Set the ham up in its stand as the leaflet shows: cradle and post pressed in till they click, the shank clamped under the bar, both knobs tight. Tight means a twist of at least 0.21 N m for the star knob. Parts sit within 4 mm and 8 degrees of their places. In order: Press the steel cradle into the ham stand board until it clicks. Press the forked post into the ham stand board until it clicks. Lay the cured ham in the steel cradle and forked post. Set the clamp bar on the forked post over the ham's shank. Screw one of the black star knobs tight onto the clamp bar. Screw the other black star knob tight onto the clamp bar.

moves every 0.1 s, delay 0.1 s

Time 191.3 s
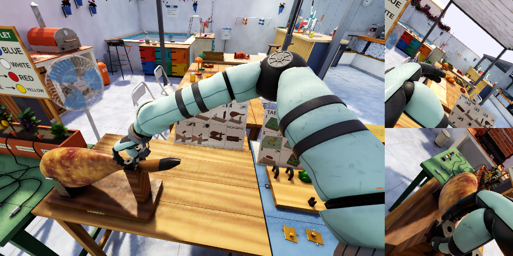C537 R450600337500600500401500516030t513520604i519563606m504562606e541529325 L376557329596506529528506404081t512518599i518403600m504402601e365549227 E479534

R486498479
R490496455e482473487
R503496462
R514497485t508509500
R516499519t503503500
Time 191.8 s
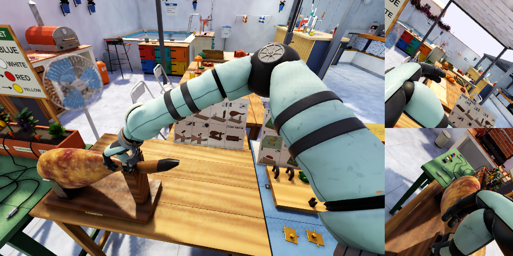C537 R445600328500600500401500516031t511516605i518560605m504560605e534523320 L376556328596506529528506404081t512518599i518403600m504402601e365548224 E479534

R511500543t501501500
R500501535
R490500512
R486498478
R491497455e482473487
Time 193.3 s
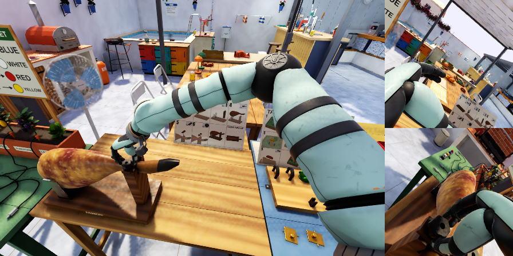C537 R447601335500600500401500516029t512518605i518560605m504560605e537527322 L376557328596506529528506404081t512518599i518403600m504402601e365548224 E479534

hold
R502500501t501503499
Rt501503499
Rt500502500i500498500m500497500
Rt500501500i500495500m500495500
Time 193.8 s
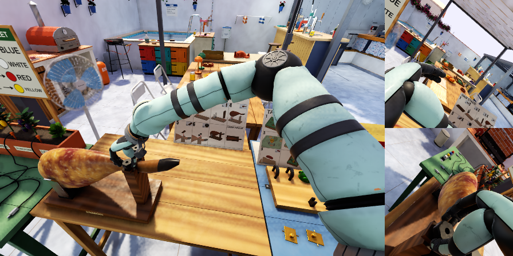C537 R447601334500600499401500516030t513517604i518560605m504560605e537527322 L376557329596506529528506404081t512518599i518403600m504402601e365549225 E479534

Rt499500500m500495500
Ri500495500m500498500
Rt502519496i499491497m500495498
Rt504536486i499482492m500490495
Rt505541481i499478489m500488494
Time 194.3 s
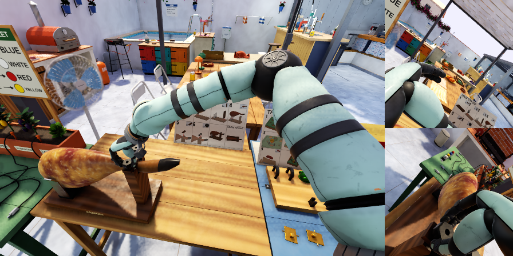C537 R447601334500600499401500516024t513518604i518554605m503556605e537527323 L376557329596506529528506404081t512518599i518403600m504402601e365549225 E479534

Rt505542478i499476488m501486493
Rt504541477i499475487m501485493
Rt502540478
Ri500476488
R501498501500501500500t499537480i499478489
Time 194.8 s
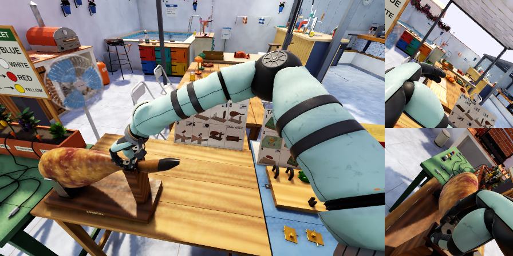C537 R447601334500600499401500516018t517523604i518552604m503556605e537527323 L376557329596506529528506404081t512518599i518403600m504402601e365549226 E479534

R501498501501508500500t499535482i498480490m501486494e489485492
R501498501501516500500t498533484i499481491
R500498501500519500500t497531486i498483493m502487495
R501497502500519500500t497529487i495490496
R501497503501519500500t497527489i496494498e483484485
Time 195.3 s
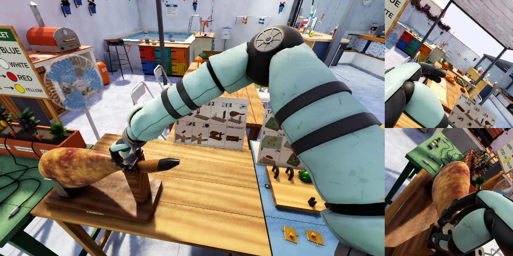C537 R447601334500600499408500538016t515524603i520548603m503557605e530517318 L376557329596506529528506404081t512518599i518403600m504402601e365549226 E479534

R502498504501518500500t498525490m500487495
R503498504500512501500t498524491m500488495
Rt497522491i499493497
Rt497521492i499494497m501489495
hold
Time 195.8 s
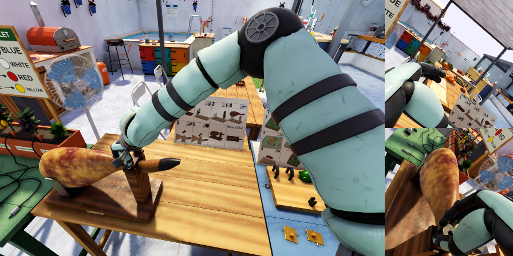C537 R447601334499600499418500557017t514523604i519549603m504557605e525512313 L377557329596506529528506404081t512518599i518403600m504402601e365549226 E479534

Rt497517494i499495498m501491496
Rt499506498i499498499m500497499
Rt500499500i500500501m499500500
Rt500499500i500501500m499501500
Rt499499500i500501500m500502500
Rt498499500i500502500m500503500
Rt498496500i500506500m500505500
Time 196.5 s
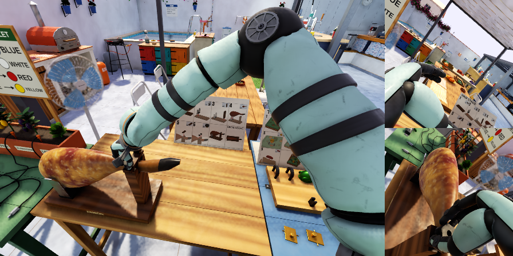C537 R447601334499600499418500557022t516520604i519551604m503558605e525512312 L377557329596506529528506404081t512518599i518403600m504402601e365549226 E479534

Rt497496500i499509501m500503500
Rt496496500i499510501
Ri499506501
Rt499500500
R501498498i499500500
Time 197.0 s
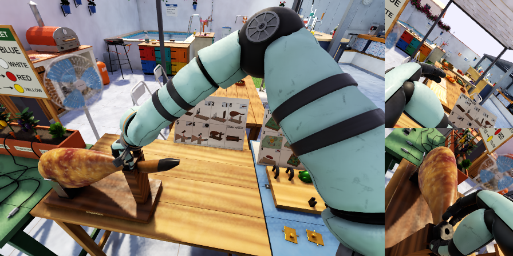C537 R447601334499600500418500557034t513515604i518562605m503562605e525512312 L376557329596506529528506404081t512518599i518403600m504402601e365549225 E479534

R501498498500499500500
R502499500500492500500
R503499501500485500500
R503499501500482500500
R503499500500482500500
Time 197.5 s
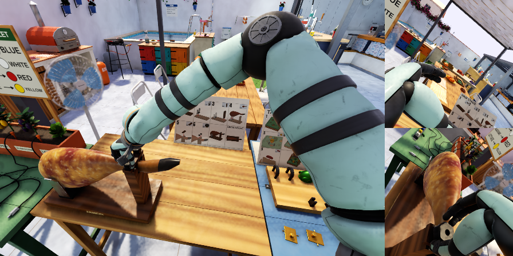C537 R447600335500600500411500547034t513516604i517562605m503562605e528514314 L376557329596506529528506404081t512518599i518403600m504402601e365549225 E479534

R503499499500482500500
R502499499500481501500
R501499499500481501500
R501499499500481500500
R502499499500481500500
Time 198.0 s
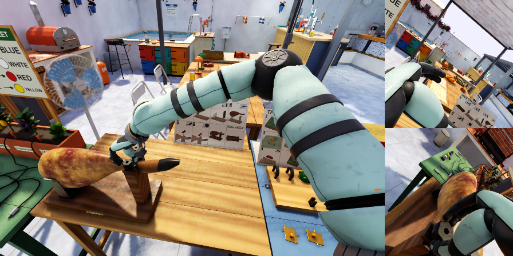C537 R447600334500600500401500513034t513516604i517562605m503562605e537528323 L376557329596506529528506404081t512518599i518403600m504402601e365549225 E479534

R502499499500481501500
R501499500500482501500
R501499499500483500500
R502499499500489500500t500501500
Rt500502501
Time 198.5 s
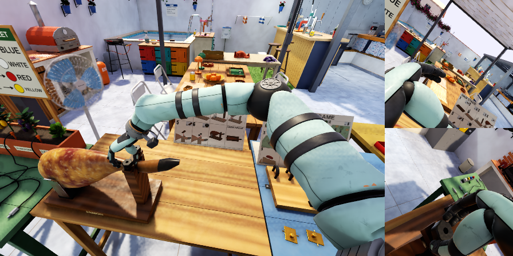C537 R447600334500600500402500478034t513515604i517562605m503562605e539542327 L376557329596506529528506404081t512518599i518403600m504402601e365549225 E479534

hold
Rt500501500
R501498499
hold
Ri500495500m500495500
Ri500491500
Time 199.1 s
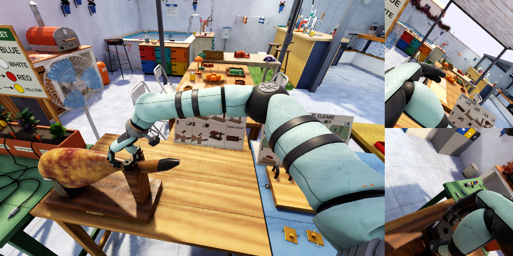C537 R447600334500600499403500475034t513516604i517562605m503562605e539543327 L376557329596506529528506404081t512518599i518403600m504402601e365549225 E479534

Ri500496500
Ri500496500m500495500
Ri501500500m501500500
Rt501518496i500489497m500496498
Rt503535487i499479491m500491496
Rt506544478i499472486m500486494
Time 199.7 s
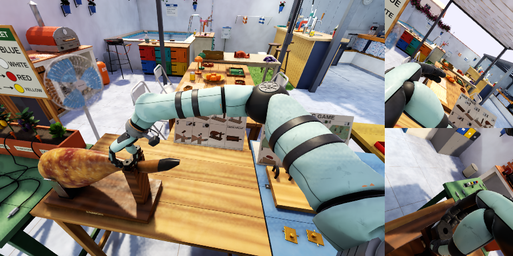C537 R447600334500600499403500475026t513517604i518555605m504556605e539543327 L376557329596506529528506404081t512518599i518403600m504402601e365549225 E479534

Ri499472486m501488495
Rt506543477i500470485m501487494
Rm501487495
Rt506542478
Rt506541479i499472486m501488495
R501498499500504500500t505537483i499475489m501490496
